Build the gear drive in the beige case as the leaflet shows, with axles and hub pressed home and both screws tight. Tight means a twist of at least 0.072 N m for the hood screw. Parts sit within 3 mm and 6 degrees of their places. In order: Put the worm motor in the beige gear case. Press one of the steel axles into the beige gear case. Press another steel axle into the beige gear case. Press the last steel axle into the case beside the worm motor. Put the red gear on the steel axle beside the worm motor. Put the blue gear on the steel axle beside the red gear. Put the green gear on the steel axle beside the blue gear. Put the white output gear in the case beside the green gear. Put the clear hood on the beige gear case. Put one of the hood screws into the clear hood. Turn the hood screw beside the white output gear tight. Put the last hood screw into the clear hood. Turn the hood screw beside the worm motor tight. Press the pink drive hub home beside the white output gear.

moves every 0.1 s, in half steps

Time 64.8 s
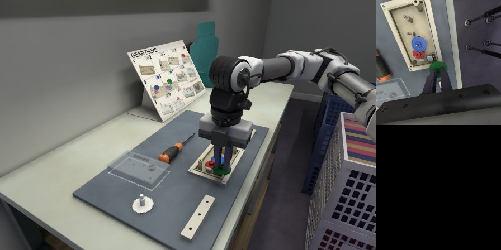C528 R519587363500600500588500452011e595537412

R504474592500496500500
R504480592502496501500
R504488582502496501500
R503498564501496498500
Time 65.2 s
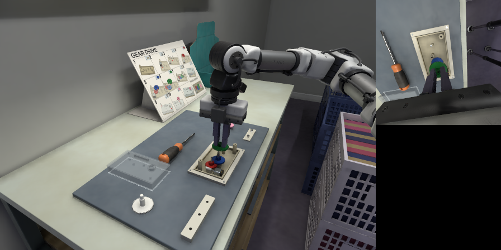C528 R521582383500600500589500455011e605538412

R502510547
R502520530
R501522517
R498516506
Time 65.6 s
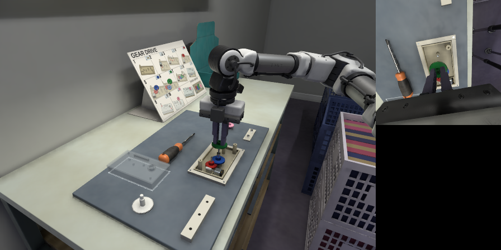C528 R521586389500600500590500456011e608540411

R500508500
R501504498
R500502500
hold
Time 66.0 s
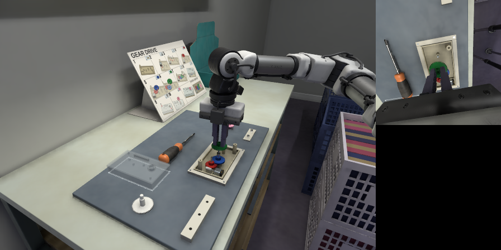C528 R521587389500600500590500456011e608541412

hold
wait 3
R500502500501498503500
R500504500
R500506500501498503500
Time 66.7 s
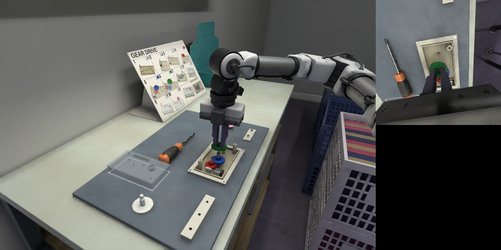C528 R521587389499600501590501457011e608541411

R500510500
R501510498
R500510500
R500510500
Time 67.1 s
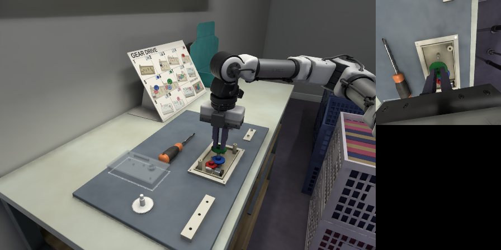C528 R521589389498600501590502457011e609542412

R500510500
R500508500
R500508500
R500510500
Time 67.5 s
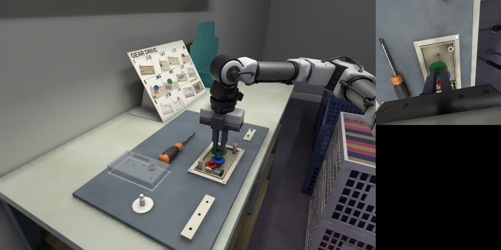C528 R521592389498600501590502457011e609543412

R500510500
R500506500
hold
R500502500
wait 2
R500502500498500499511
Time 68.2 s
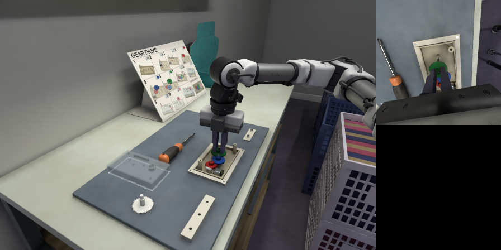C528 R521593389498600501590502457011e609544412

hold
hold
hold
R500492500
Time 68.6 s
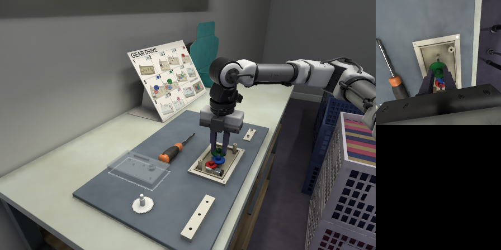C528 R521593389499600500590501457022e609544412

R500480500
R495474497
R488476490
R477480477
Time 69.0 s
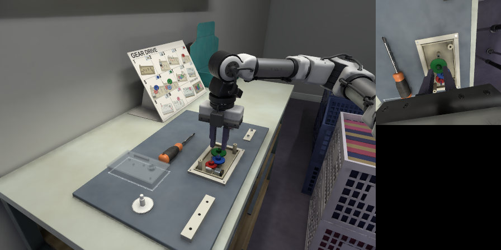C528 R520588388499600500590501457022e607542412

R464484464
R448486451500502500500
R434486437e410486498
R421488427501504498500e390488492
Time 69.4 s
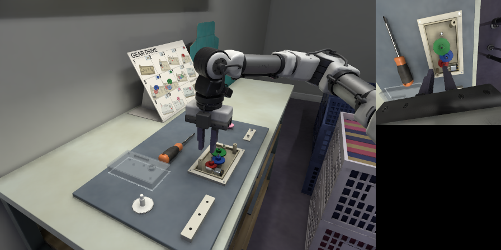C528 R509585378499600500590501456022e593538412

R414492419
R414494417500504500500
R414496417
R416500420500502500500
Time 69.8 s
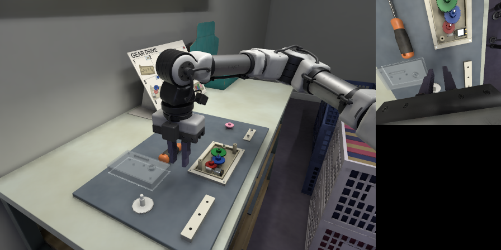C528 R493583363500600501589500454022e568535407

R421502427500504500500
R434506437
R448508449
R462512463
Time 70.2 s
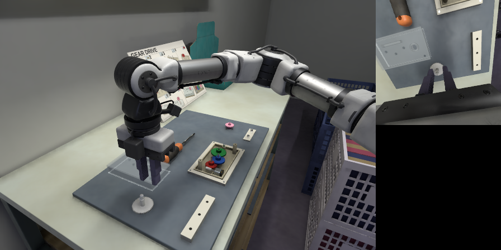C528 R476584347500600501588500452022e549534399

R475516476500502500500
R486514488
R495510497
R500508500
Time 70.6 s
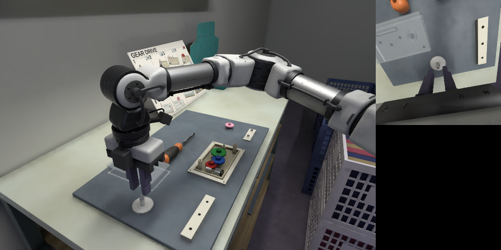C528 R472587344500600501587500451022e545535396

hold
R500502500
hold
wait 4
R499514502499500502500
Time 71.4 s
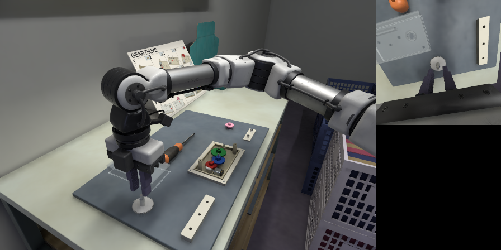C528 R472588344500600501587500451022e545535396

R499526502
R500534500
R500534500
R500528500
